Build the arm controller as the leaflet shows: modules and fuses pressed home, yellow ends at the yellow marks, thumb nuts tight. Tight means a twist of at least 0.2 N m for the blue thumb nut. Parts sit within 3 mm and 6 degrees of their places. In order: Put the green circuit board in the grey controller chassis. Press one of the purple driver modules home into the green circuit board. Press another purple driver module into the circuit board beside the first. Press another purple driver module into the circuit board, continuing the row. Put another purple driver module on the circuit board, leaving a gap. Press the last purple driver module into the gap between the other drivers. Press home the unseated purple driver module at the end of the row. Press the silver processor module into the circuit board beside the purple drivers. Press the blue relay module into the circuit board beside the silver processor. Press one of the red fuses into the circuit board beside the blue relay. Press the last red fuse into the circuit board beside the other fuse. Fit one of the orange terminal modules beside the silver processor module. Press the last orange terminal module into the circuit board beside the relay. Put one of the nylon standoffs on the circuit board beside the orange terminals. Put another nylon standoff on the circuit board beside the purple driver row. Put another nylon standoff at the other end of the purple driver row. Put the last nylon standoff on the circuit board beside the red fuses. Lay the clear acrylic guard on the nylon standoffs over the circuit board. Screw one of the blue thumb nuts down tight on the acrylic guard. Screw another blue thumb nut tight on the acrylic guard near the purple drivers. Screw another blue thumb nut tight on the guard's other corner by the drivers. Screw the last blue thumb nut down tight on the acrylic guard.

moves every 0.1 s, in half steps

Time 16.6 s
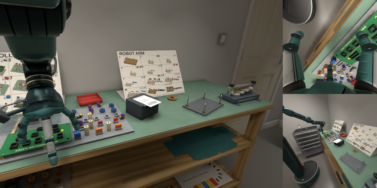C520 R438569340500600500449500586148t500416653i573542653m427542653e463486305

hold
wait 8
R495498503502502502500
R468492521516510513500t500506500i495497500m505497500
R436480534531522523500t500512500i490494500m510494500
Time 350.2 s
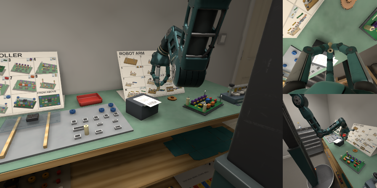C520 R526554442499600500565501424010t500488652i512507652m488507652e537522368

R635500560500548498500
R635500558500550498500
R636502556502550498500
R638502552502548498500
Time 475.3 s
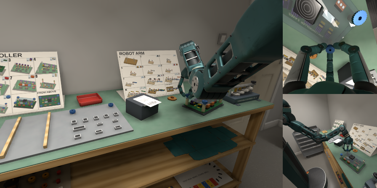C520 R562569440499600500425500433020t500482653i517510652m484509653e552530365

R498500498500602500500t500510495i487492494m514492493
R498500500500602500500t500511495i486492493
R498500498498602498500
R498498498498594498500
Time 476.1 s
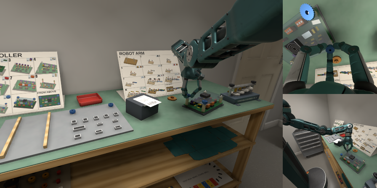C520 R562569440501600500404500529020t500482652i517510652m484509653e549510379

Rt500507497i492495496m509495496
Rt500502499i497498499m503498499
R498500500500496502500t500499500i501500500m499500500
R498500500500494502500t500499500i501501500
R498500500500488500500t500499500i502501500m499501500
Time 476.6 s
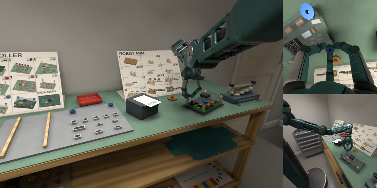C520 R562569440500600500404500527024t500480653i518510653m483510653e550510379

R498500500500454500500t500498500i502501500m498501500
R498500500500418500500t500498500i502501500m498501500
R500500500500402500500t500498499i501500500
R500500500500398500500
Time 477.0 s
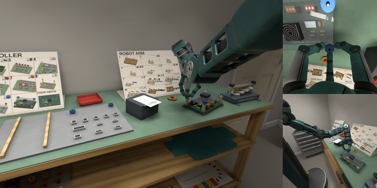C520 R561569440499600500403499476028t500477653i520511653m481511653e550522371

R502500498500398500500m499501500
R502500498502398500500
R502500500502398500500
R502500500500406500500
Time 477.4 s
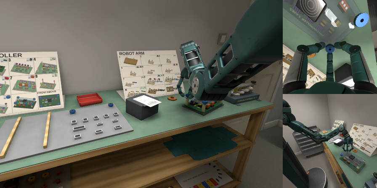C520 R561569440500600500447500415029t500477652i520511653m480511653e553533363

R502500500502440500500
R502500500502478500500
hold
hold
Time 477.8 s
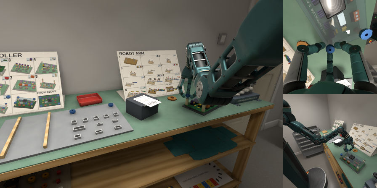C520 R562569440500600500471501404029t500477652i520511653m480511653e556534361

R500500500500504500500t500502501i497499500m503498500
Rt500504501i496497500m505497500
R500500500498504500500t500505500
R500502500498506500500t500506500i499500500m506497500
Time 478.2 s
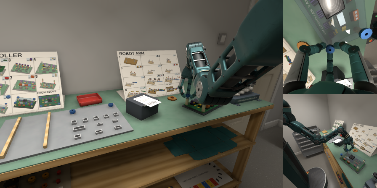C520 R562569440500600500469500405024t500480653i518510653m483510653e556534361

R498502500500506500500t500506499m501499499
R498500500500512500500t500504498i493496497m507496496
R500502498500544500500t500507496i487493494m512493493
R500502498500580500500t500508495i486492493m513493493
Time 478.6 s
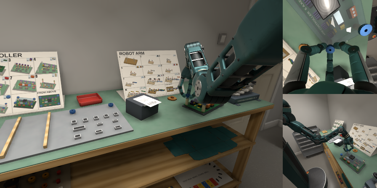C520 R562569440500600500454500411021t500481653i517510653m484509653e554533362

R500500500500598500500t500508497i489494495m511494495
R498500500500602500500t500509496i488493494m512493494
R498500500500600498500t500510496i487493493m514493493
R498500500500600500500t500511495i485492493m515492493
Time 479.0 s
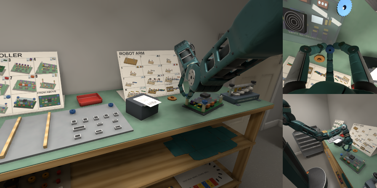C520 R562569440500600500406500466020t500482652i517510652m485509653e550525369

R498500500500602500500m515492492
R498498500498594500500
R500498498498558500500
hold
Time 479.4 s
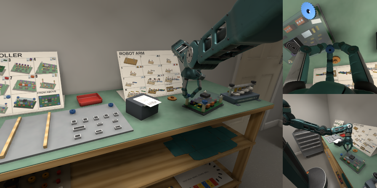C520 R562569440500600500404500528020t500482652i516510653m485509653e550510379

R498498498500504500500
hold
hold
R498498500500496500500t500508496i489494494m511494494
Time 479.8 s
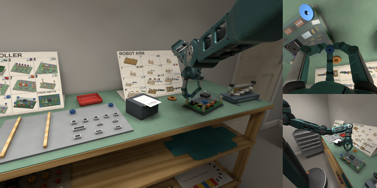C520 R562569440500600500405500530020t500482652i516509653m485509653e549510379

R498498500500494500500t500503499i496498499m504498499
Rt500499500i501500500m499500500
R498500498500488500500t500499500m499501500
R498500500500454500500t500498500i502501500m498501500
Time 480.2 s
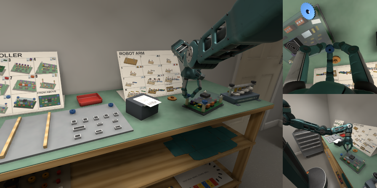C520 R562569440500600500403500524024t500480653i517510653m483510653e549511378

R500500500500418500500t500498500i502501500
R500500500500402500500t500498500i503502500m498501500
R500500500500398500500t500498499
R502500500500398500500t500499499m498501499
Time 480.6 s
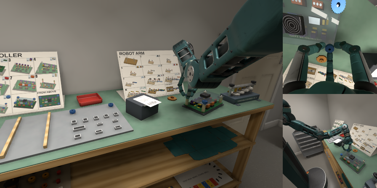C520 R561569440500600500409500458028t500477653i520512653m481511653e550526369

R502502498500398500500
R502502498500398500500t500501500
R502500500502406500500
R502498502502440500500
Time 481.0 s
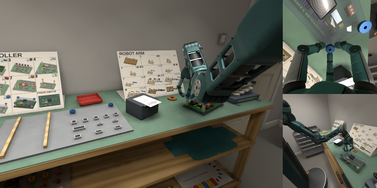C520 R561569440500600500462500408030t500477652i521512653m480511652e555534362

Ri499500499
hold
hold
R500502498t500504500i496498500m504498500
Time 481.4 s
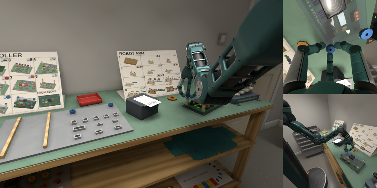C520 R561569440500600500471500404029t500477652i520511652m480511652e556534361

R500502498500504500500
R500500500500506500500t500504500m504498500
Rt500505500i501500500m504498500
R500500500500504500500t500502499i497498498m503498498
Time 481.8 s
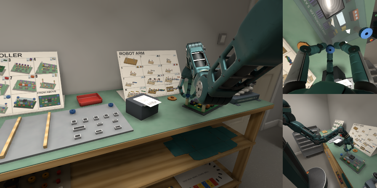C520 R562569440500600500468500405023t500481653i518511653m483510653e555534361

R500500500500512500500t500505497i491495496m508495496
R500500498500546500500t500507497i488493495m510495495
R500500498500582500500t500507497
R498500500500598500500i491495496
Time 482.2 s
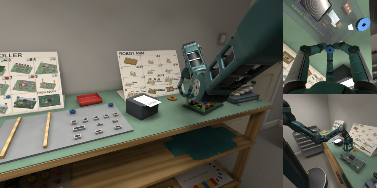C520 R562569440500600500439500421021t500481652i517510652m484509652e553532363

R498500500500600500500t500508496i490494495m510494495
R498500500498600500500t500509496i488493494m511494494
R498500500498600500500t500510495i487492493m513493493
R498500500500602498500
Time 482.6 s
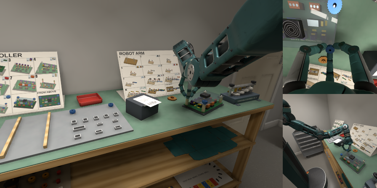C520 R562569440499600500401499484020t500482652i517510652m484509652e550521372

R498498498500594498500
R498498498498558500500
R500498498498522500500
Rt500508497i490494495m510494495
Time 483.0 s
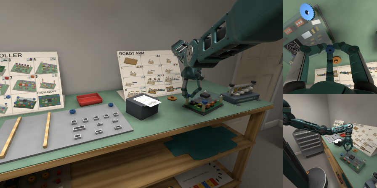C520 R562569440500600500404500529020t500482652i516509652m484509652e549509379

Rt500506497i492495496m508495496
Rt500505498i494496497m506496497
R498498500500498500500t500502499i498499499m502499499
R498498500500496500500t500500499i501500500m500500499
R498498500500494502500t500499500m499500500
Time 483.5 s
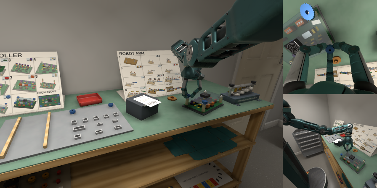C520 R562569440501600500404501528023t500481652i517510652m483510652e549509379

R498500500500488502500t500499500i501501500m499501500
R498500500500456500500t500499500
R498500500500418500500i501501500
R500500498500400500500t500500499
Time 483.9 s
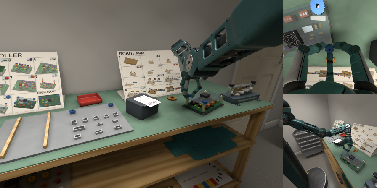C520 R561569440499600500400499495026t500478652i518511652m482510652e549518374

R502500498502398500500
R502502500502398500500
R502502500500398500500
R502500500500398500500
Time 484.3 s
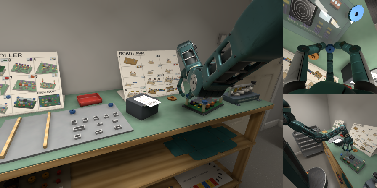C520 R561569440500600500431499427026t500479651i519511652m482510652e552531364

R500500500502404500500m499501500
R500500500502440500500t500500501
hold
hold
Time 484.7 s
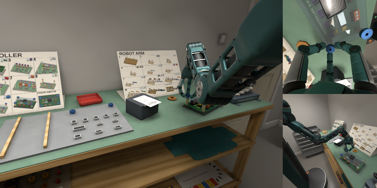C520 R561569440500600500471500404027t500478652i519511652m481511652e556534361

hold
R502500500500502500500t500502500i498499500m502499500
R502500500500504500500t500505500i500500501m504498500
R500500500500506500500i501500500
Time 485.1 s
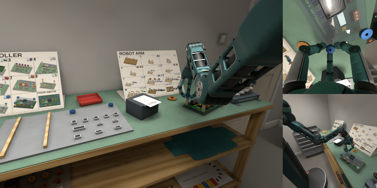C520 R562569440500600500470500405025t500480652i519511653m482510652e556534361

Rt500505500i501500500m501499500
R500500498500504500500t500502498i495497498m503498498
R500500498500512500500t500505497i490494496m507496496
R500502498498546500500t500507496i488493495m510494495
